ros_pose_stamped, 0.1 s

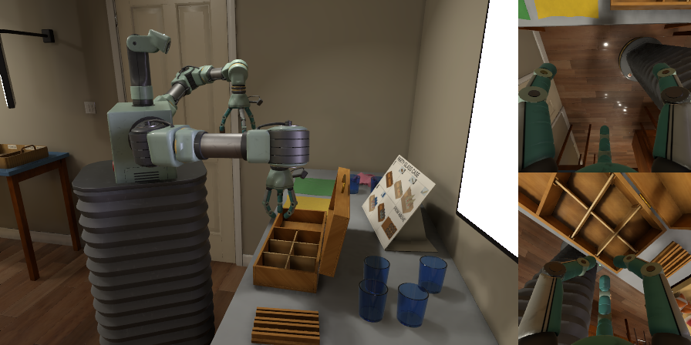R 417 -156 210, 1 0 -100, -34 -94 0, 30, tips 0 -23 146, 20 12 147, -20 12 147. L 396 312 406, 0 0 -100, 0 -100 0, 142, tips 0 82 147, 71 -41 147, -71 -41 147. Base. Camera 73 -1155 670, 25 92 -29, 96 -27 -1
right_pose: {position: {x: 0.4172, y: -0.1560, z: 0.2098}, orientation: {x: 0.985, y: -0.171, z: 0.003, w: 0.001}}
right_gripper: {position: 0.0305}
right_thumb: {thumb_x: 0.0000, thumb_y: -0.0232, thumb_z: 0.1462}
right_index: {index_x: 0.0203, index_y: 0.0120, index_z: 0.1470}
right_middle: {middle_x: -0.0198, middle_y: 0.0118, middle_z: 0.1468}
left_pose: {position: {x: 0.3957, y: 0.3122, z: 0.4060}, orientation: {x: 1.000, y: 0.000, z: -0.001, w: 0.000}}
left_gripper: {position: 0.1421}
left_thumb: {thumb_x: 0.0000, thumb_y: 0.0820, thumb_z: 0.1466}
left_index: {index_x: 0.0711, index_y: -0.0410, index_z: 0.1465}
left_middle: {middle_x: -0.0711, middle_y: -0.0410, middle_z: 0.1465}
base: {forward: 0.0000, left: 0.0000, turn_left: 0.000}

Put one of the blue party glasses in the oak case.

right_pose: {position: {x: 0.4174, y: -0.1575, z: 0.2097}, orientation: {x: 0.985, y: -0.171, z: 0.002, w: 0.002}}
right_gripper: {position: 0.0303}
right_thumb: {thumb_x: 0.0000, thumb_y: -0.0233, thumb_z: 0.1462}
right_index: {index_x: 0.0204, index_y: 0.0118, index_z: 0.1469}
right_middle: {middle_x: -0.0196, middle_y: 0.0118, middle_z: 0.1468}
left_pose: {position: {x: 0.3958, y: 0.3106, z: 0.4065}, orientation: {x: 1.000, y: 0.000, z: -0.001, w: 0.000}}
base: {forward: -0.0015, left: -0.0386, turn_left: 0.107}
